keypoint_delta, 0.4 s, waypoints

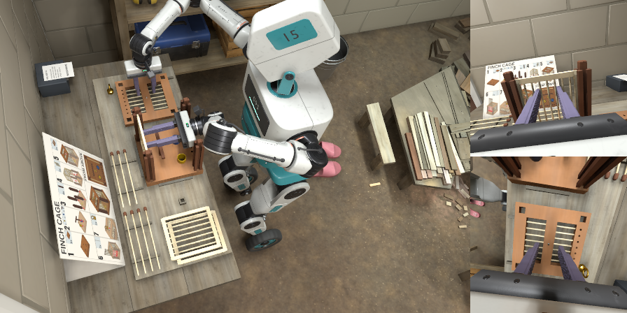R -186 1375 1020, 0 100 0, -95 0 -31, 50. L -153 1289 747, -95 8 -31, -31 0 95, 42. Base. Camera 2328, 11 87 47, 99 -12 0

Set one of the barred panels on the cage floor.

R501500500 L500502501495500512505500484 B500500500
